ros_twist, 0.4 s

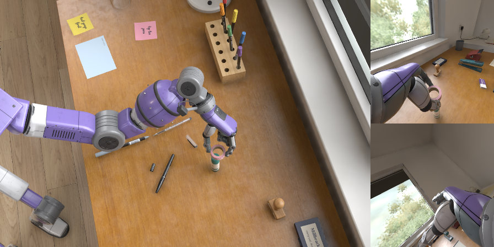R 484 -117 290, 27 96 -1, 88 -24 42, 96, tips 15 -12 123, 21 106 124, 4 106 125, -13 107 122. L 636 450 142, 13 -45 -89, -96 -27 -1, 23, tips 16 -20 124, 15 -72 125, 6 -45 63, -10 -43 56. Camera 893 -52 1500, -25 35 -90, 86 52 -4

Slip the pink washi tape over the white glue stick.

right_twist: {linear: {x: 0.000, y: 0.000, z: 0.000}, angular: {x: 0.00, y: 0.00, z: 0.00}}
right_gripper: {position: 0.096}
right_thumb: {thumb_x: 0.000, thumb_y: 0.000, thumb_z: 0.000}
right_index: {index_x: 0.000, index_y: 0.000, index_z: 0.000}
right_middle: {middle_x: 0.000, middle_y: 0.000, middle_z: 0.000}
right_ring: {ring_x: 0.000, ring_y: 0.000, ring_z: 0.000}
left_twist: {linear: {x: -0.010, y: -0.002, z: -0.038}, angular: {x: 0.00, y: 0.00, z: -0.02}}
left_gripper: {position: 0.008}
left_thumb: {thumb_x: 0.000, thumb_y: 0.020, thumb_z: 0.003}
left_index: {index_x: -0.001, index_y: -0.019, index_z: 0.005}
left_middle: {middle_x: 0.000, middle_y: 0.000, middle_z: 0.000}
left_ring: {ring_x: 0.000, ring_y: 0.000, ring_z: 0.000}
